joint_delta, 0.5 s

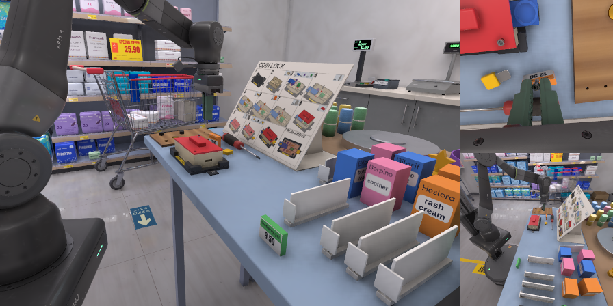R joints -53 32 77 0 71 32, 422 367 103, 0 0 -100, -35 94 0, 8. Torso joints 378. Base. Camera 370 -440 266, 14 93 -33, 99 -14 3

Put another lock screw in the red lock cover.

R568387666499450433492 B500500500
